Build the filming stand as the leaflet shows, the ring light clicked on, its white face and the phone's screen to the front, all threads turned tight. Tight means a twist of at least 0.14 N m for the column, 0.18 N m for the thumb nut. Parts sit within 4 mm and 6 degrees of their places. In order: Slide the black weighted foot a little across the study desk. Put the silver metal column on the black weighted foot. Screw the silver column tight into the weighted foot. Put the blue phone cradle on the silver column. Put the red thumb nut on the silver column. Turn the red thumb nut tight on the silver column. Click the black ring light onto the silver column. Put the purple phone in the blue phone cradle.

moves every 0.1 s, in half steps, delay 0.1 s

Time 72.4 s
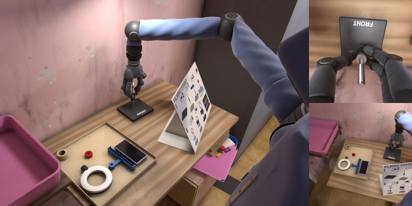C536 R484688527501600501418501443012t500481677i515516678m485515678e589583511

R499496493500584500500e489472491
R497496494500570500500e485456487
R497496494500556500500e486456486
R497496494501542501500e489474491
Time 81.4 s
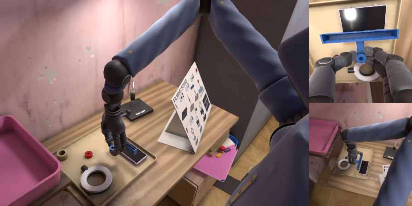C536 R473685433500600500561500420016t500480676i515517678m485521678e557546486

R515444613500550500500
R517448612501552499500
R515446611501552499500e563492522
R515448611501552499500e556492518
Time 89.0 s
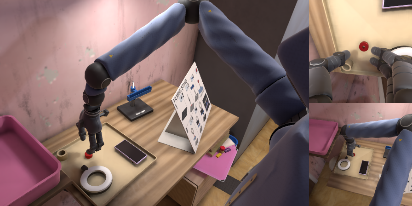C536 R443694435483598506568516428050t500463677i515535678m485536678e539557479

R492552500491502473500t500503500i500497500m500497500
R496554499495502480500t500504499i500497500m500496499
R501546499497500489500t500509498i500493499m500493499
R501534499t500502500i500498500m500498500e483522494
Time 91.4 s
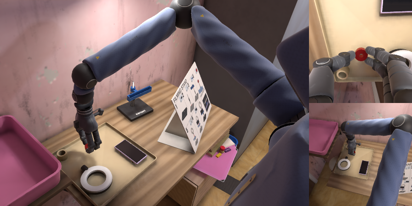C536 R444695438499600500571501430023t500476676i515521678m485522678e533560476

R557428576503456506500e589442537
R564444589504448507500e598452541
R565448593507446507500e601454538
R564450591507444507500e601458533
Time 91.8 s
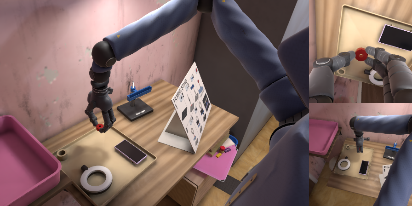C536 R455681454493600501590506457023t500476676i515521678m485522678e552546483

R562448590510442507500e604466533
R561450591515438507500e608506551
R559452596517434506500e611530560
R551456604517432503500e596516541
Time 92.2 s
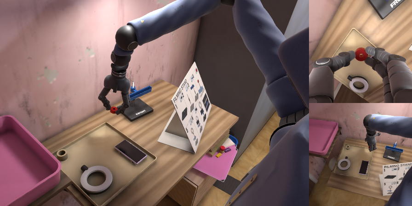C536 R469669477485599505599514506023t500476676i515521678m485522678e581542494

R544458605517430497500e570490515
R535456605514430492500e547478499
R531456607509432486500e526476492
R528458612503432483500e503476486
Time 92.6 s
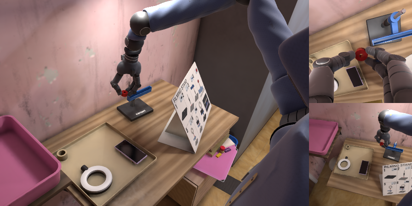C536 R477662497485599506587510549023t500476676i515521678m485522678e592540496

R524462614502432482500e480474480
R521470611499436482500e458480477
R518478602497440483500
R512506567499460487500e453516498
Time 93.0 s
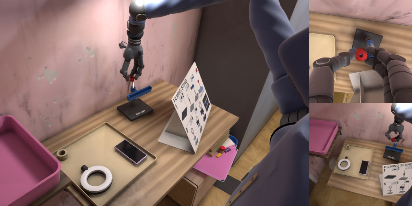C536 R482656521496600500556502583023t500476676i515521678m485522678e590534492

R507530530500480494500e473540518
R503528506e488538520
R503510500501500499500
hold
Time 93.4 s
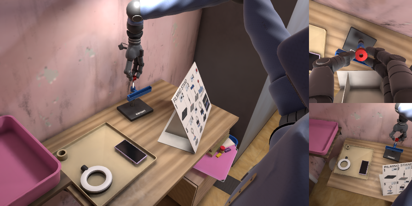C536 R484660528500600499544501590023t500476676i515521678m485522678e585538493

hold
hold
hold
R500506497t500512497i500490497e496518510
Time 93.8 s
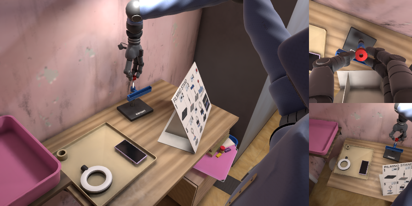C536 R483660527500600499544501590023t500476676i515521678m485522678e585538493

R500514497i500491497m500490497e496526515
R500520497t500511497m500491497e494528514
R500522497
R501530496t500511496i500492497
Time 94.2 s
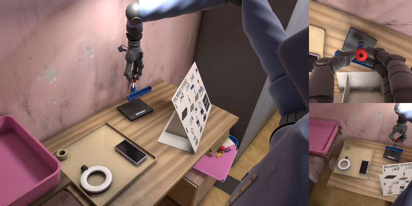C536 R483664528500600499544501590023t500476676i515521678m485522678e585542495

R501538496m500492497
R500534497
R499520499501502501500
R499506496501518501500
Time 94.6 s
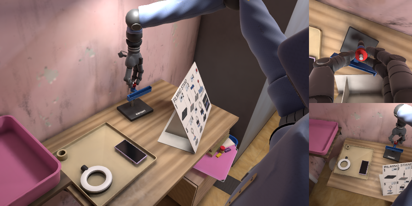C536 R484672527500600499544500590023t500476676i515521678m485522678e584546497

R500500497500538500500
R499500499500564500500
R499500499500584500500
R500500500500598500500
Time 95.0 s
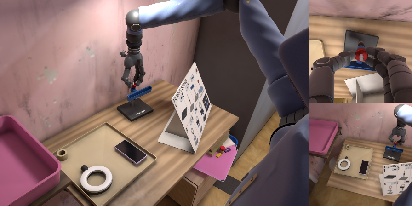C536 R483672527500600500571500571023t500477676i515522678m485522678e585548499

R501500499500604500500e503534517
R501498499500606500500
R501498499500606500500
R501500499500606500500
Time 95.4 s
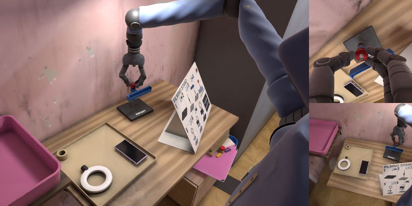C536 R483672528500600500600500504023t500476676i515522677m485522678e587554502

R503500497501606499500e500530511
R503498497501604499500
R503498497500602500500
R503500497500602500500
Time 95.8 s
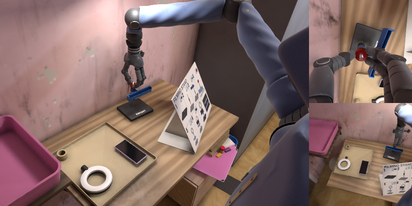C536 R484672528500600500569500428023t500476676i515521677m485522677e588562505

R504498496500602500500e497526508
R503498494500602500500
R503500494500600500500
R503498494500600500500e497526508
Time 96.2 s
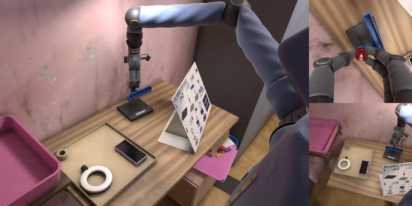C536 R484672528500600500503500400023t500476676i515521677m485522677e589566507

R503498494500600500500
R502500493500602500500
R500498494500600500500e494524506
R500498494499600499500
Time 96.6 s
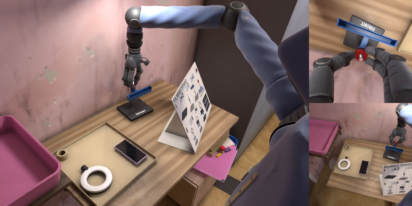C536 R484672528500600500436501423023t500476676i515521677m485522677e590570509

R502498493500600500500
R500498494500602500500i500493498m500492498e499518504
R500500494500600500500e496510501
R499498493500600500500e494506500
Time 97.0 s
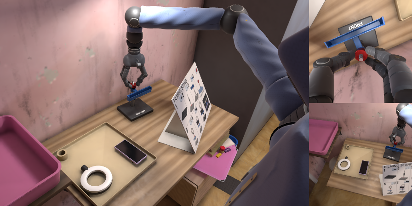C536 R484672528501600500401501485023t500476676i515521677m485522677e590573509

R499498493500602500500e497506500
R499498496499602501500e496508501
R499498496499600501500e499506501
R497500494500600500500e496500499
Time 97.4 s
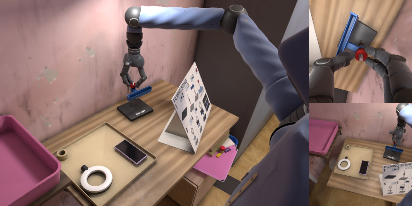C536 R484672527501600499417501555023t500476676i515521677m485522678e590573509

R497500494500592500500e492476491
R499498496500578500500e490454484
R499498496501546501500e493462487
R499498496501518501500
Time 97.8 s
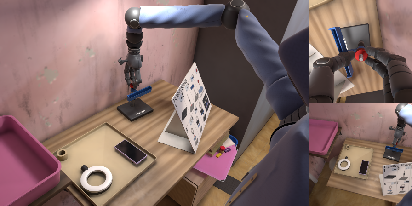C536 R484672527501600500457501590023t500476676i515521677m485522678e589566507

hold
hold
R499498496500498500500t500508498i500495499m500494499
R499498496500496500500t500503499i500498499m500498499e490492496
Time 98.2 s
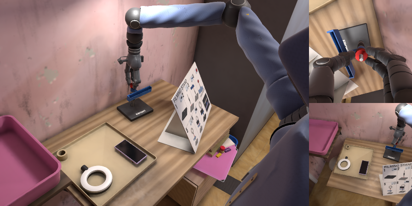C536 R484672527500600500458500591023t500476676i515521678m485522678e589565507

R499498496500490500500t500499500i500501500m500501500e489484491
R499498496500478500500t500498500i500502500m500502500e489482491
R500498497500452500500t500497500i500503500m500503500
R501496499500426500500t500496500i500504500m500503500
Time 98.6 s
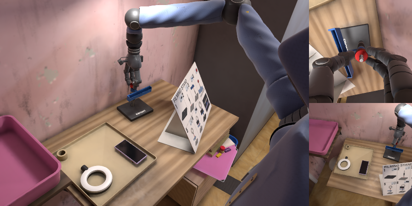C536 R484672527501600499443501582028t500474676i515524678m485525678e588561505

R503498497500408500500i500503500m500503500
R503496497500398500500
R503496497500396500500i500502500m500502500
R501496499500396500500e489480489
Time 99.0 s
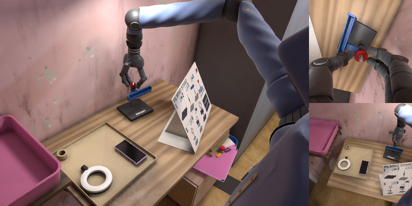C536 R484672527501600499406501535033t500471676i515526678m485527678e588559504

R501496499500396500500t500499500i500502500
R501496499500394500500e486476486
R501496499500396500500
R501496499500396500500e483472483
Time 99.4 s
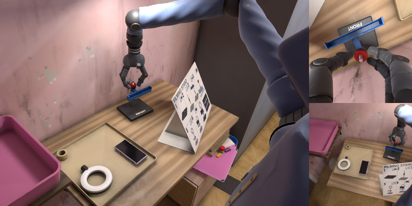C536 R484672528501600499412501452036t500470676i515528678m485528678e586552501

R500496500501396501500
R499496499501396501500
R500496497500396500500e480474480
R499496499501394499500
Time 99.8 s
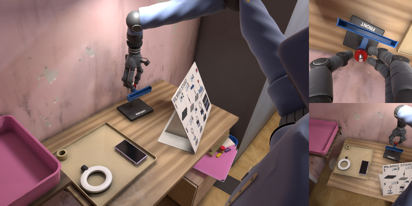C536 R484672528501600500469500405036t500470676i515528678m485528678e584545497

R499496499501392499500
R500496497500396500500
R500498497500398500500e492496494
R500496497500400500500e496506501
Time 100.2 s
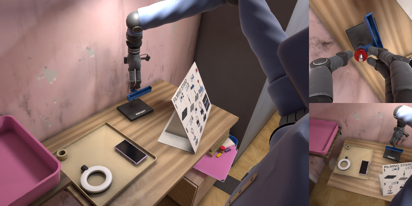C536 R484672528501600500543500410036t500470676i515528678m485528678e581540493

R499496499500400500500e496508504
R499496499500400500500e497506503
R499496496500400500500e494508503
R500498494500400500500e494508503
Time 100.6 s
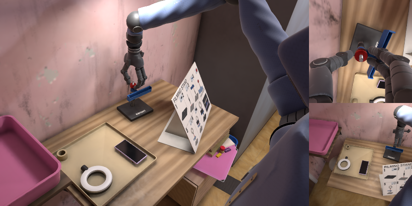C536 R484672528500600500588500453036t500470676i515528678m485528678e581540493

R499496496500400500500e494508503
R499496496500400500500e494508503
R499496496500402500500e497508503
R500496494500402500500e497506503
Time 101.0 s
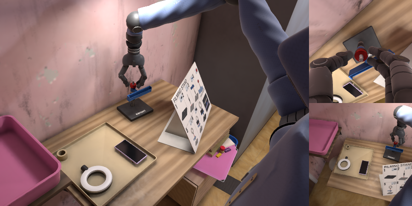C536 R483672528500600500595500532036t500470676i515528678m485528678e581540493

R501498496500400500500e497508503
R501498496500400500500e494508503
R501498496500400500500e497512506
R500496494500408500500e505528517
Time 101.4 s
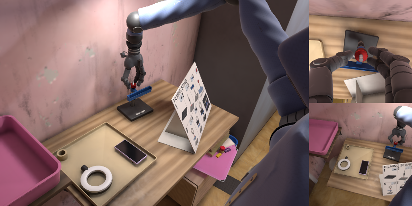C536 R484672527500600500550500586036t500470676i515528678m485528678e581540493

R501496496500422500500e514544528
R503496497500452500500e508536523
R501498499
hold
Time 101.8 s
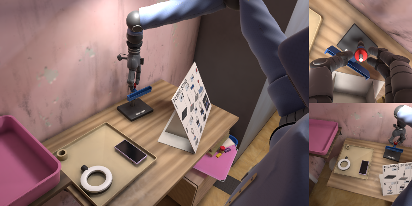C536 R484673527500600499515501599036t500470676i515528678m485528678e584545497

hold
hold
hold
Rt500504500i500496500m500495500
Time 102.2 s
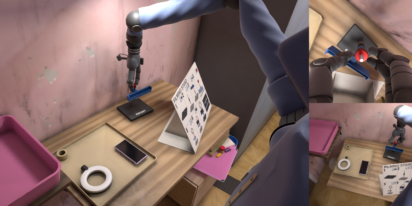C536 R484672527500600500515500599036t500470676i515528678m485528678e584545497

hold
Rt500504500i500496500m500495500
Rt500504500i500496500m500495500
Rt500504500i500496500m500499500
Rt500499500i500496500
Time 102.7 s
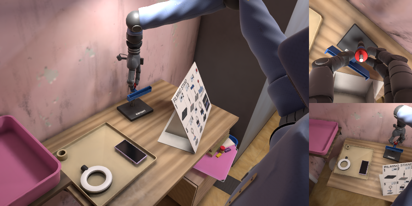C536 R484672527500600500515500599026t500475677i515523678m485524678e584545497

Ri500496500
Rt500504499i500498499m500496499
Rt500508498i500496498m500493498
Rt500506499i500498499m500495499
R500496497500510500500t500506499i500496499m500495499e500522511
R500496497500528500500t500506498i500495499m500494498e508542523
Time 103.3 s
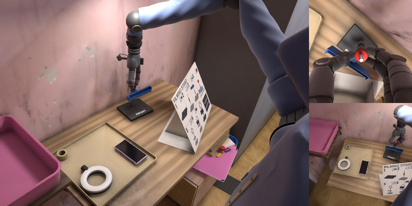C536 R484672527500600500517500598025t500475677i515522678m485524678e584546497

R500498497500552500500t500507498m500493498
R501496499500576500500i500494498m500492497
R500496497500594500500t500508497i500494498
R500496497500602500500t500509497i500493498m500491498
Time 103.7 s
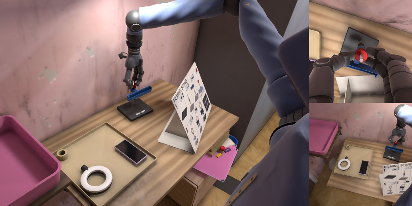C536 R484672527500600500555500583024t500476677i515522678m485523678e586552501

R501496499500602500500t500511496i500492497m500491497
R501496499500596500500e497522508
R501496499500590500500m500491497
R501496499501590499500i500493498e494516506
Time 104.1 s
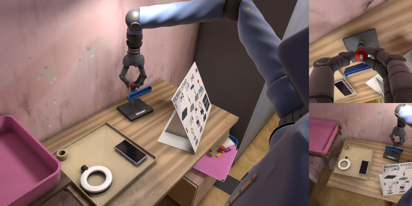C536 R483673528500600500598500519023t500476676i515521677m485522678e588558504

R501496499501598499500
R503496497500602500500
R503496497500602500500e501530510
R504496499500604500500
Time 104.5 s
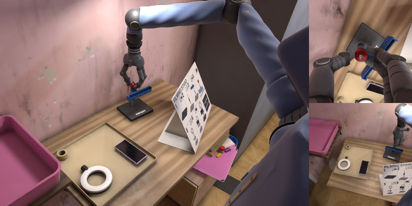C536 R484673528500600500586500449023t500475676i515521677m485522678e589563506

R503496497500604500500
R503496497500604500500e497526508
R504496496500604500500
R504496496500602500500
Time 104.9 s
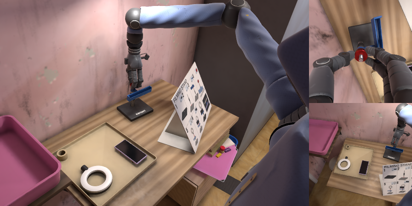C536 R484673528500600500528500404023t500475676i515521677m485522678e590567508

R504496496500598500500e493526507
R503496494499600499500
R503496494500600500500e493518504
R503496494500598500500
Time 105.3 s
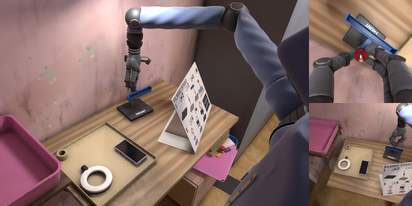C536 R484673528500600500458500409023t500476676i515521677m485522678e590571509

R503496494500598500500
R503496494500600500500e494516503
R502496493500600500500e492506500
R502496493500600500500e492504500
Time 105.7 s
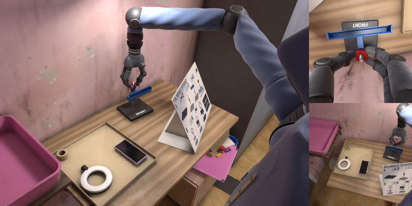C536 R484673528500600500409500460023t500476676i515521678m485523678e591573510

R500496494500598500500e492504500
R500496494500598500500e492506500
R500496494500598500500e494506500
R500496494500600500500e494506500
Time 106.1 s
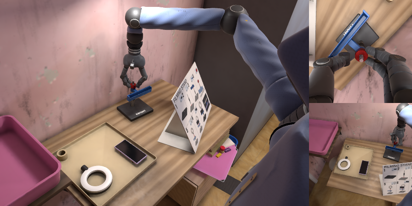C536 R484673527501600500404501529023t500476676i515521678m485523678e590574510

R500496494500598500500e492494497
R499496496500590500500e490470490
R499496496500574500500e487454484
R499496496500542500500
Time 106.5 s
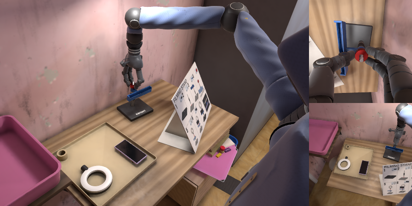C536 R484673527501600500441501581023t500476676i515521678m485523678e589568508

hold
hold
hold
hold
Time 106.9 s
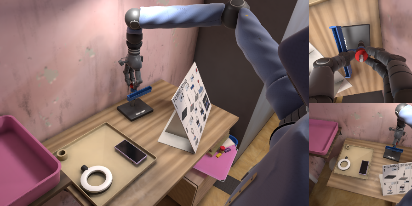C536 R484673527501600499446501584023t500476676i515521678m485523678e589567507

hold
R500494494
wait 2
Rt500507498i500495499m500493498e493492496
R499496496500498500500t500502500i500499500m500498500e492484491
R500494494500490500500t500499500i500501500m500501500e492482491
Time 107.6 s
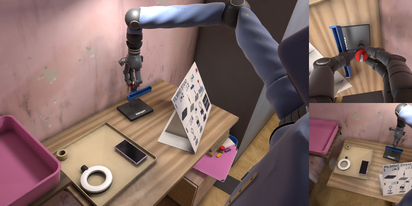C536 R484673527501600499446501584024t500476676i515522678m485523678e589564506

R500496494500478500500t500498500i500502500m500502500e492484491
R500496497500450500500t500496500i500503500m500503500
R501496499500420500500t500496500i500504500m500503500e492482491
R503496497500410500500m500503500
